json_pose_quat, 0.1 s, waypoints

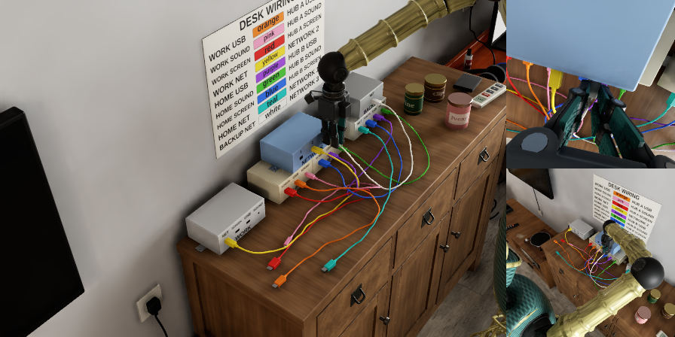R 718 -14 123, -1 0 -100, 0 -100 0, 14. Camera -136 1241 1211, 54 -57 -62, -76 -65 -6
{"arm": {"position": [0.718, -0.014, 0.123], "rotation": [0.001, -1.000, 0.002, 0.006], "gripper": 0.014}}

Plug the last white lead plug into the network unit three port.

{"arm": {"position": [0.716, -0.014, 0.122], "rotation": [0.002, -1.000, 0.002, 0.001], "gripper": 0.024}}
